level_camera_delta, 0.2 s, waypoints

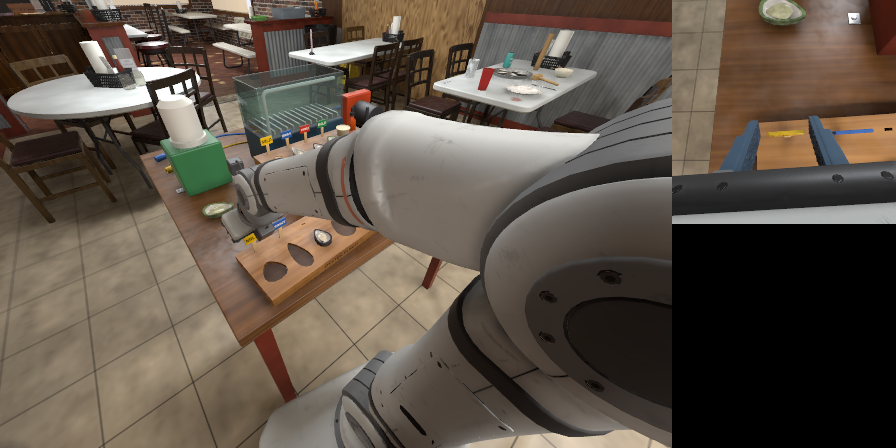R -194 399 412, -40 81 43, 73 -1 69, 50. Base. Camera 498, 0 68 74, 100 0 0

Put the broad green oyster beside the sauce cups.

R490457489499500499512
